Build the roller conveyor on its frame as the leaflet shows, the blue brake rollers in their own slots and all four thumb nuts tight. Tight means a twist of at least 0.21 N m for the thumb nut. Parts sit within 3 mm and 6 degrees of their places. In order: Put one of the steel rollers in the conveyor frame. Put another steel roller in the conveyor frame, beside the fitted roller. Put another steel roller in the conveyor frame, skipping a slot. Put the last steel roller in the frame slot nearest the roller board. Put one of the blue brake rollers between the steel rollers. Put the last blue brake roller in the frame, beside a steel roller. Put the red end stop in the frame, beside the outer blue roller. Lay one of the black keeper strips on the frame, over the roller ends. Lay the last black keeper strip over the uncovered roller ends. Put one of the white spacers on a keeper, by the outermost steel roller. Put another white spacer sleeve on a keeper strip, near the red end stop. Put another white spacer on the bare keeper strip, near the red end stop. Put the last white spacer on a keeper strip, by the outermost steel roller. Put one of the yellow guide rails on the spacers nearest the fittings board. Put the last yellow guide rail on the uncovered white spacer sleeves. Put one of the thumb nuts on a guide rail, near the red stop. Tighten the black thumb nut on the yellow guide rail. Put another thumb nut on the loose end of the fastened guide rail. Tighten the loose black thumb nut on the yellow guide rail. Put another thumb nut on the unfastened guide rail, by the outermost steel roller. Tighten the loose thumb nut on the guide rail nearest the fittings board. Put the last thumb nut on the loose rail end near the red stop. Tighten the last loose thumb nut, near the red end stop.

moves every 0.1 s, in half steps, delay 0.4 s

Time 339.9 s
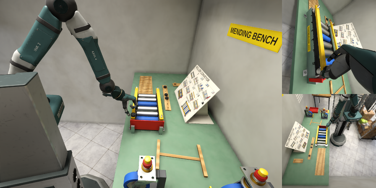C531 R491635415523595480574496567025t517519624i515574625m507544574e431502392

R502500496
hold
hold
R497500500t500505500i500495500
R496500498501502501500
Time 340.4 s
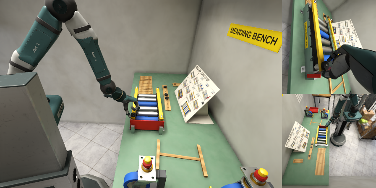C531 R493635411522595479577496564024t515520625i515574625m507544574e432502391

Rt500505500i500495500
Rt500505500i500495500
Rt500505500i500495500
R500500500501502501500t499500500i500495500
R500500500507510504500t500505499i501495499
R501500499514520509500t501515496i502486496m500500497
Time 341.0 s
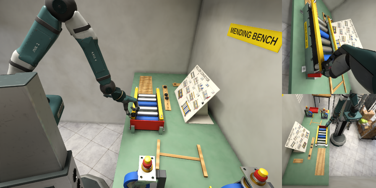C531 R493635411521596479578496563016t515525625i515569625m507544574e432502390

R503500497517526512500t503525492i504477492
R503498497518528513500t504526491i504476491m500500497
R503498497518528510500t504527491i503475490m500500497
R503498497518528510500m500500497
R502498496518528508500m500500497
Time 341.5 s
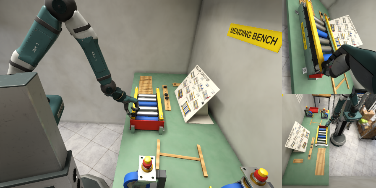C531 R493635411515598484583496555012t514527624i516565625m507544572e432502390

R502498496518528508500m500500497
R502500496520526506500
R502500496518526505500t506527491m500500497
R500500494520528503500
R502500496520528503500
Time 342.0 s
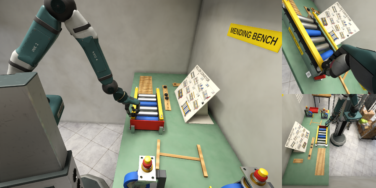C531 R493635411504600498595497532011t513528624i515565625m507544568e432501389

R500500497521528502500t506527490m500501498
R499500496521526502500
R499500496520526500500
R499500496521526499500
R499502496523526498500
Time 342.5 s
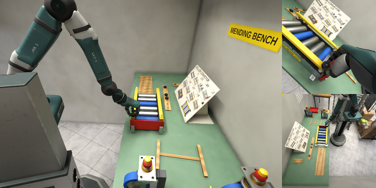C531 R493635410501599515600498508011t514528624i515564625m507544564e433502388

R499502496523526498500
R499502496523526498500
R499502496521524496500
R500502497516514496500
hold
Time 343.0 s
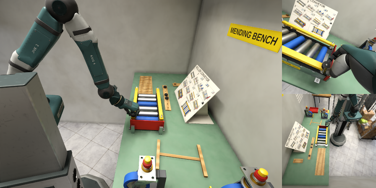C531 R492635410506595531599498486012t514528624i515564625m507545563e434503387

hold
R500500500500500500500t505520494i503482494
Rt502507499i501494499
Rt500499500i500501500
Rt500497500i500503500
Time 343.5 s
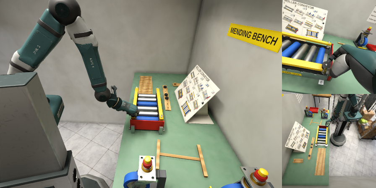C531 R492635410514589543596499471012t513528624i515565625m507545563e436504387

Rt500495500i500504500
Rt501488500i500512500m500499505
Rt501490500i500510500m500498507
Rt501494500i500506500m500498507
Rt501499500m499500506
hold
Rm500501503
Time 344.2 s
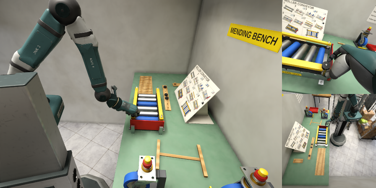C531 R492635410514589544596499471025t514519625i515574626m507544566e436504387

hold
hold
R503498503489490503500t501504500i501496500
R504498504479478504500t501512498i501488498m500500498
R504498504474472505500t500505499i500495499m499500500
R503498503473472504500t500499500i500502500m500500501
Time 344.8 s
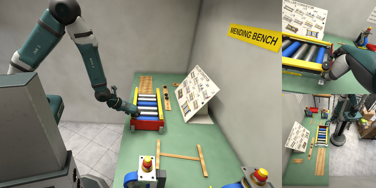C531 R492635410514589543596499471030t515516625i515577626m506544574e436504387

R503498503474470502500
R501498504476470501500
R500498506477470499500
R500498506476470498500
R500500506477470497500
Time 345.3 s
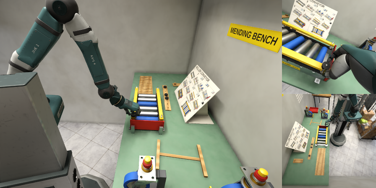C531 R493635410505595530599498488020t515522624i516571625m506544574e434503387

R500500506479470495500
R500500506478470494500
R498498504478468494500
R498500504479470492500
R498500504480470491500
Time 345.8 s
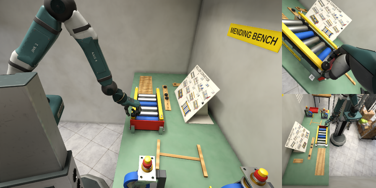C531 R493635410501600509599498516024t515520624i516574625m506544574e433502388

R496500504479470490500
R496500504480470488500
R496500504482472487500
R497502503483474488500
R499502501489484491500
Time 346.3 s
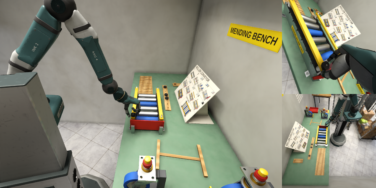C531 R493635411508599491590497543024t515520624i516574625m506544574e432501389

hold
hold
hold
R499500501t500505500i500496500
hold
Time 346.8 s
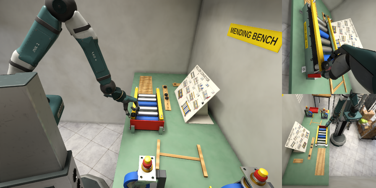C531 R493635411520596480578496562024t515520624i516574625m506544574e432502390

R497498500
Rt500504500i500496500
R500500500
R500500500501502501500t500503500i500496500
R501500499506510506500t500501500i500496500
R503500497512520510500i499500500
